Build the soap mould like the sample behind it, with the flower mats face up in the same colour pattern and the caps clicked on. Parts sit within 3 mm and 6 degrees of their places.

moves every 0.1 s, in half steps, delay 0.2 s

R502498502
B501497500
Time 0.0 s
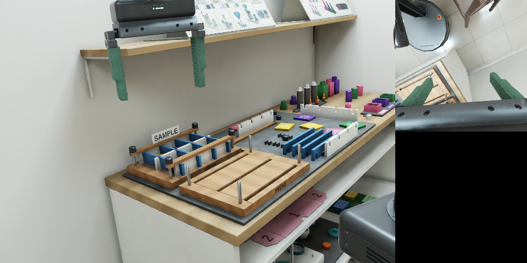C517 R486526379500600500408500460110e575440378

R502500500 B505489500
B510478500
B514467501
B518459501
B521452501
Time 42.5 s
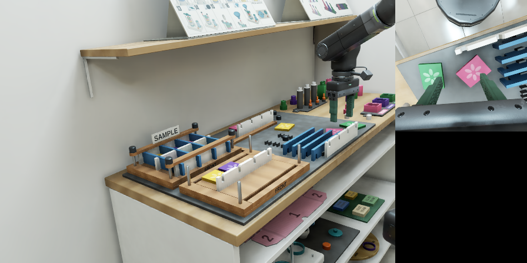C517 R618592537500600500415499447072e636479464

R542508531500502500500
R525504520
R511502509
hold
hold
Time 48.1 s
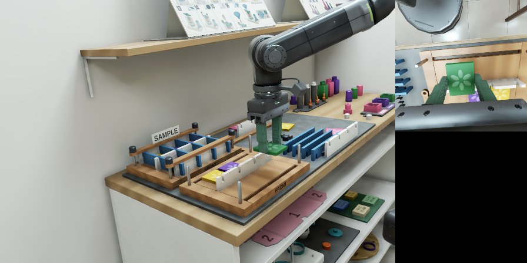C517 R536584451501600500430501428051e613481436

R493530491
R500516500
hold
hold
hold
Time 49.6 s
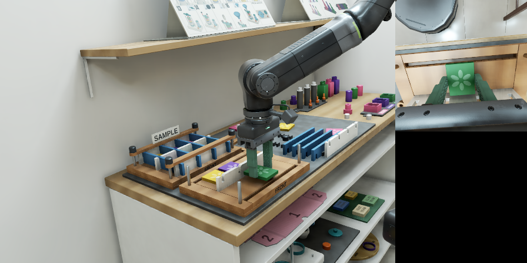C517 R531594448500600500430500428051e607483435

R500506504500498500500
R502506502
hold
hold
hold
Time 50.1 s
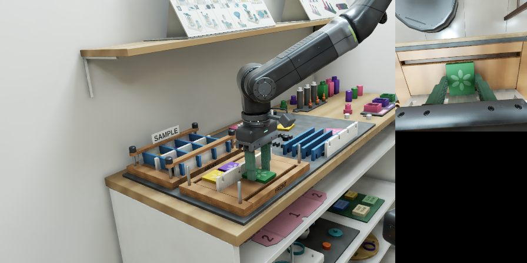C517 R530596448500600500431500427051e605484436

R502498500500500500511
hold
hold
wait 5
R502494500
R504484502500502500500
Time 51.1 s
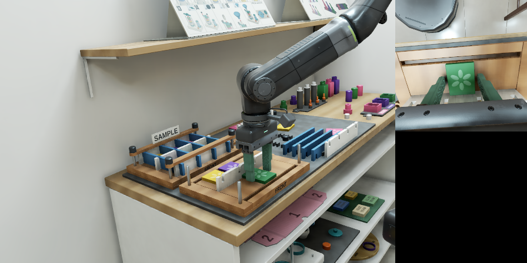C517 R530596448500600500431500427062e605484436

R511474511500506500500
R524472524500510502500
R541470541500516500510
R556466559500522500500
R565468567500526500500
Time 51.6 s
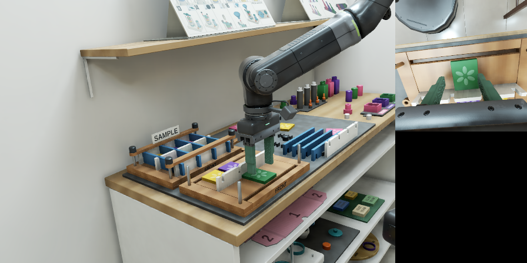C517 R534590452500600500427500432062e612481438

R569474572500528500500
R572480576500530500500
R574486578500530500500
R574490578500530498500
R574494578502532498500
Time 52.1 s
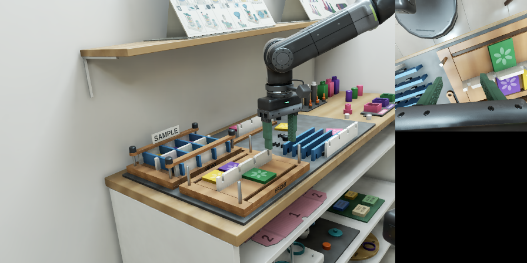C517 R552583472499600499412499453072e628477442

R574498576502532500500
R572500576500530500500
R574504578500530498500
R574506580502530498500
R574508578502530498500
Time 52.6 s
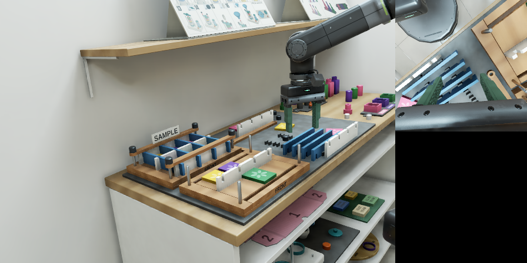C517 R572582493499600499402499481072e635476445

R572510578502530498500
R572514578502530500500
R572518578500530500500
R567522571500528498500
R559526565502526498500
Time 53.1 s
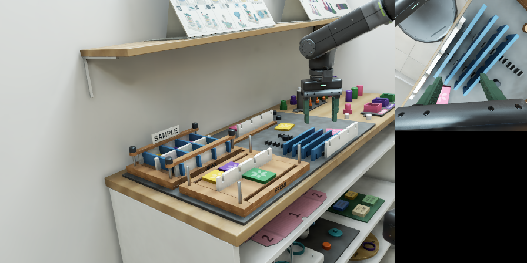C517 R593585514499600500401499511072e636476451

R548528554502520498500
R537528539500516500500
R524522526502510500500
R515514515502506498500
R506508506
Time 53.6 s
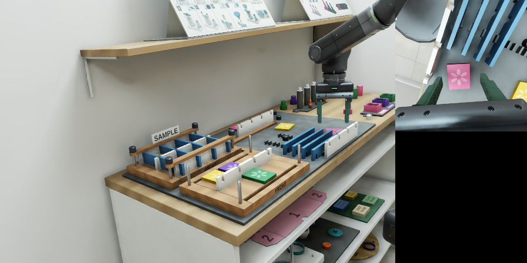C517 R606593529499600499405500531072e633478461

hold
hold
hold
hold
R502500498
R500500496
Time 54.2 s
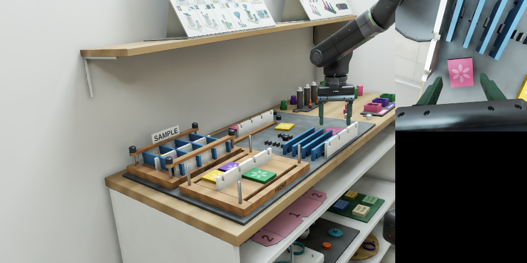C517 R607594530500600500405500532072e633479462

hold
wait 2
R502508500
R502520500
R500526498
R500526498
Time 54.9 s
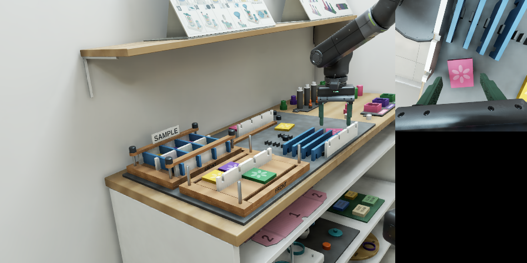C517 R607596530500600500405500532072e632479463

R502518498
R502512500
R500506500
hold
hold
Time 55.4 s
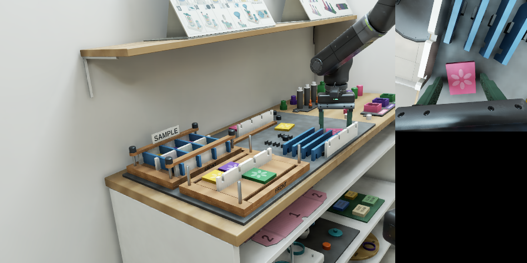C517 R607601530500600500405500532072e630480466

R500498498500500500476
hold
hold
hold
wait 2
R502492500
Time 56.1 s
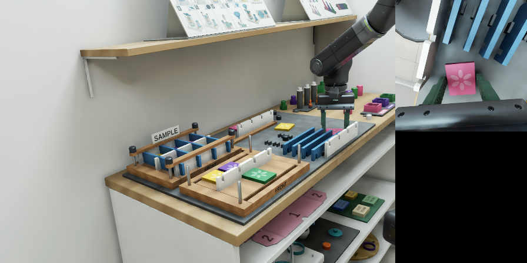C517 R607601530500600500405500532052e630480466

R502480500
R498464496
R495450492500498500500
R485442481500494500500
R471446466500488500500
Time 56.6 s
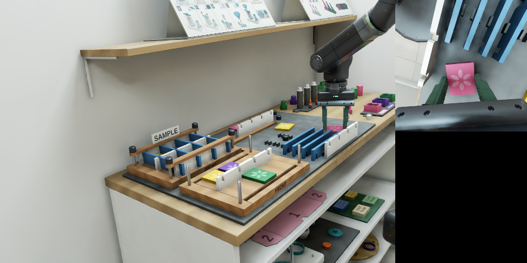C517 R607596530500600500405500532051e633479461

R456452450500482500500
R443456435500478500500
R434464427500476500500
R430472422500474500500
R430478422500474500500
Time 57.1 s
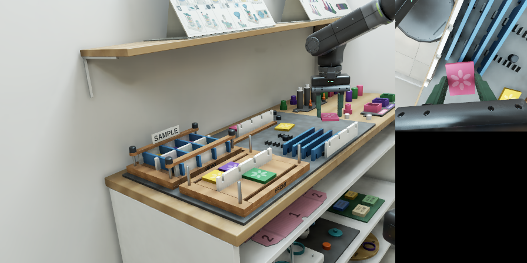C517 R595582517501600501401500517051e638476448

R430484422500474500500
R430488422500474498500
R428490422500472498500
R428494420502472498500
R428496420502474496500
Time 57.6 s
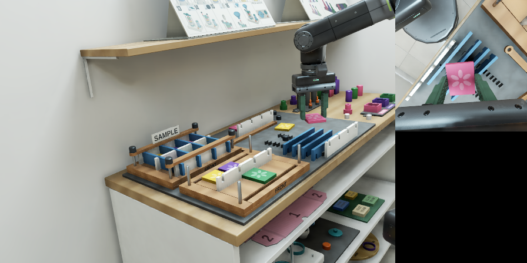C517 R576577495502600502400502492051e638475443

R428498422500474496500
R428500424500472496500
R428502422500472496500
R428504420500474496500
R428506422500474498500
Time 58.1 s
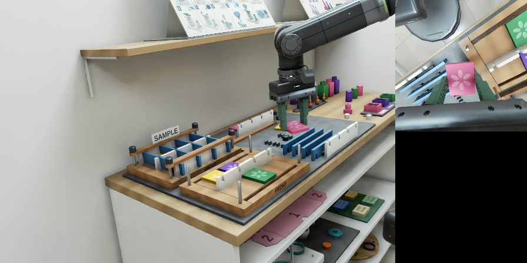C517 R556576474505600505406507466051e629477441

R428506422500472498500
R428510422498472498500
R430514422498474498500
R434520427498476498500
R439524433498478500500
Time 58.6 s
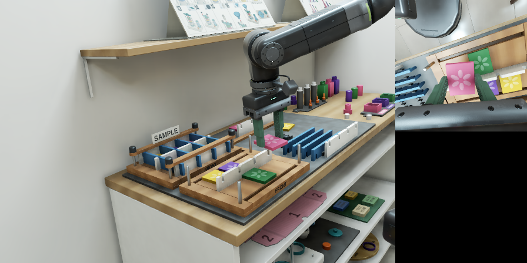C517 R535578452507599507418510443051e613481435

R450526446498480500500
R463526459498486500500
R476530474498492500500
R491536487498496502500
R498536498498498502500
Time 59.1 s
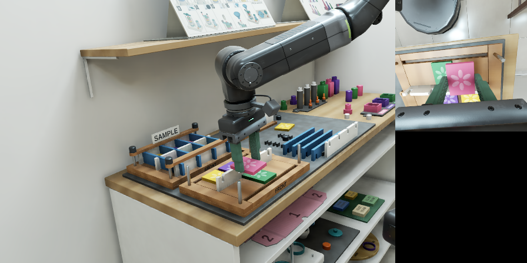C517 R521585436507599508430511429051e600487429

R502526502
R502514502500500500500
hold
hold
hold
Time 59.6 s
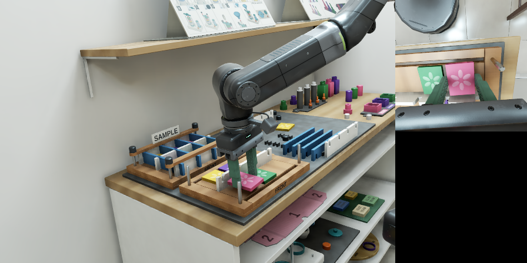C517 R520592435507599507431510428051e597488429

hold
hold
hold
R502498502
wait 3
R500502504
R496506506
R494508506
R496508506
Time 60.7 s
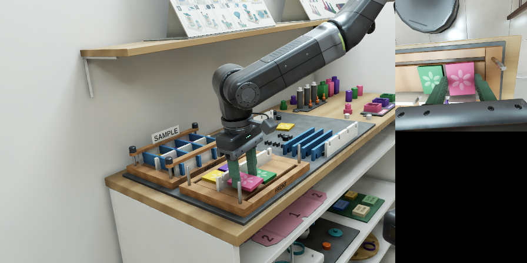C517 R520593436507600507431510428051e596489429

R500506504
R500504502
R502502500
hold
hold
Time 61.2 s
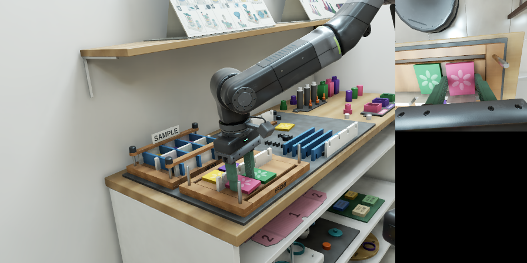C517 R519595437507599507431510428051e595490429

hold
R500498500
R500500500500500500511
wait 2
R502498500
R502496500
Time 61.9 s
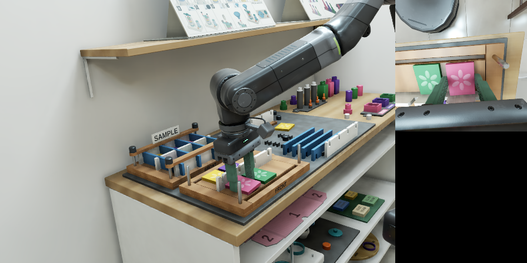C517 R519595437507599507431510428060e595490429

R502484500
R502472502
R507460515500504500500
R514454529500510500504
R522450548502514502500
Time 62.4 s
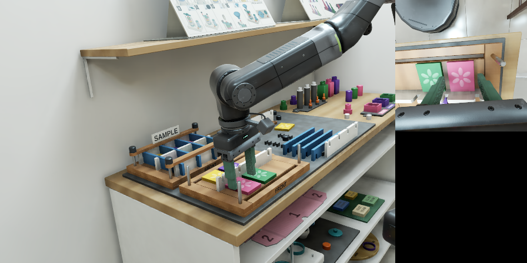C517 R519591437507599507431510429062e597488430

R529450564502520502500
R538458579502526502500
R541470590502530502500
R543480596502530502500
R544488598502530502500
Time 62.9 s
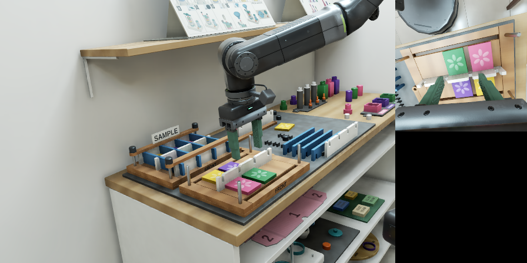C517 R527579454506600507418509443066e608483437

R544496598502532502500
R544500598500532504500
R545504596500532504500
R545506596500532504500
R543510596500532504500
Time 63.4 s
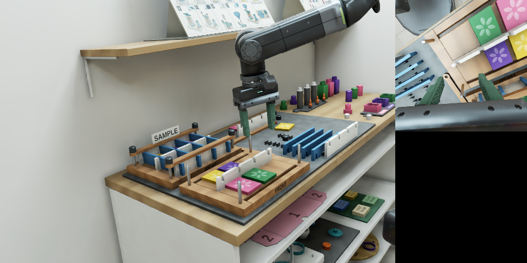C517 R538577481505600505405507470066e614481446

R543512596500532506500
R545516596498530504500
R545518596498530504500
R543520596500532504500
R543520594500532502500
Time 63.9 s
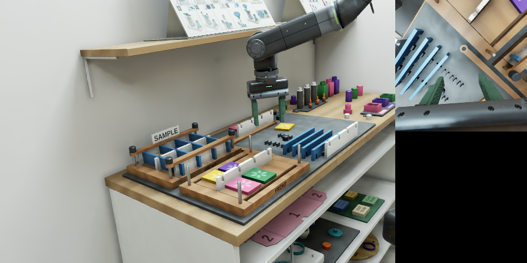C517 R550581508502600501400502500066e614482456

R543522594500530502500
R543524594500530502500
R543524594500530502500
R541526592500530500500
R540526583500528500500
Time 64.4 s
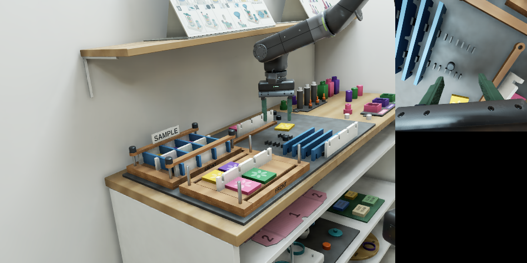C517 R562587534500600500405500530066e612487471

R534522573502524500500
R528516556502520500500
R521510542502514500500
R514506527502508500500
R507502515500506500500
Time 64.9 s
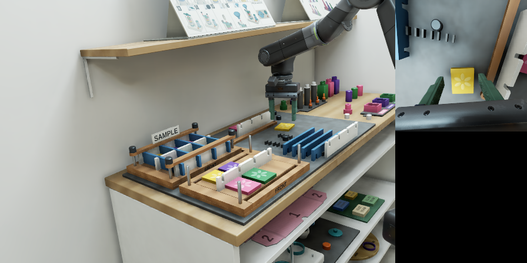C517 R571593555500600499414500551066e611493483

R504500504
hold
hold
hold
hold
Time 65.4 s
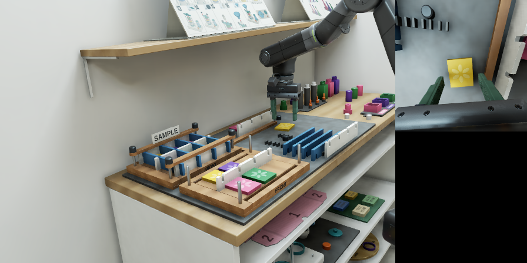C517 R572594558500600500416500554066e611493485

hold
hold
R500498496
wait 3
R502510498
R502520498
R502524500
R502524500
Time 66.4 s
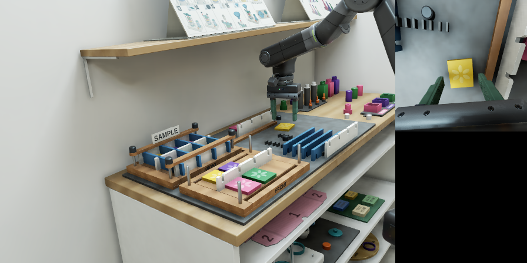C517 R572596557500600500416500554066e610494485

R502520498
R502512498
hold
hold
R500500498500500500482
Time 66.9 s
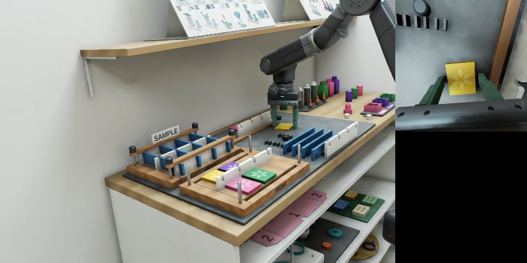C517 R572601557500600500416500554066e609495487

hold
hold
hold
hold
hold
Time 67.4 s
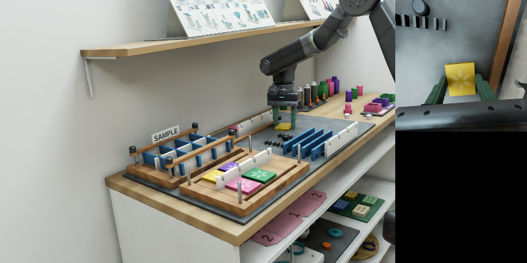C517 R572601557500600500416500554051e609495487

R502496498
R502488496500498500500
R499480490502496500500
R494474473502490500500
R488470455500484500500
R481464434500476500500
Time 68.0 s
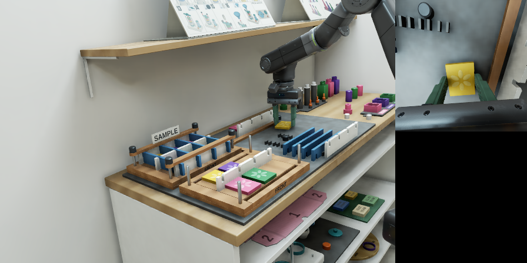C517 R571598555500600500414500551051e610493484

R478460418500470500500
R475458408498466500500
R473462404498464502500
R472466401498464502500
R472466401498464504500
